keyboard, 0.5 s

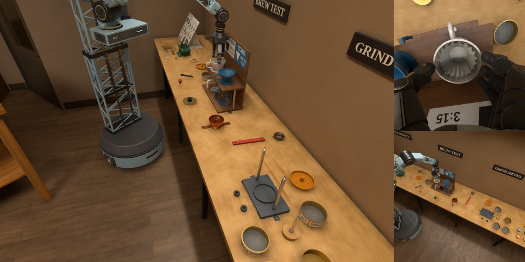R 152 664 1643, -1 100 0, 1 0 100, 94, tips 0 -62 176, 30 51 178, 0 55 178, -30 52 178. Base. Camera 1738, 0 63 77, 100 0 0

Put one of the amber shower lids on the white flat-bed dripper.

> r8 z7 thumb 0 3 0 index 0 4 0 ring 0 3 0
